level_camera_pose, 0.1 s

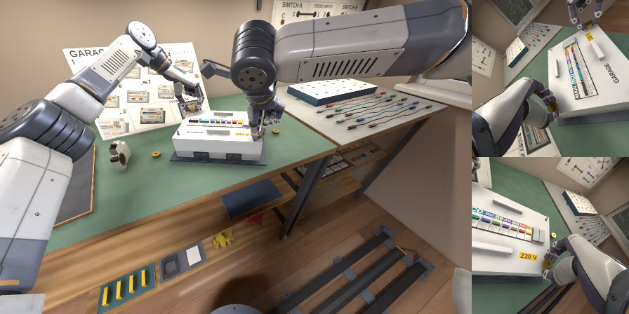R 62 240 378, 0 100 0, 45 0 89, 18, tips 15 30 124, 24 63 125, 6 63 125, -10 42 56, -22 41 51. L -160 240 546, 1 100 0, -97 1 -24, 18, tips 15 -31 124, 23 -64 125, 6 -63 125, -10 -42 56, -22 -42 51. Base. Head -2 41. Camera 337, 0 66 75, 100 0 0
R515560344500600500545500589018t500500500i500500500m500500500r500500500l500500500 L460560387501600500403501476018t500500500i500500500m500500500r500500500l500500500 B500500500 E500500

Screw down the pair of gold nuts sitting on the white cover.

R515560344500600500561500579003t502512496i498494498m500494498r500501499l501500500 L460560387500600500400500495003t500486496i499506498m500506498r500500499
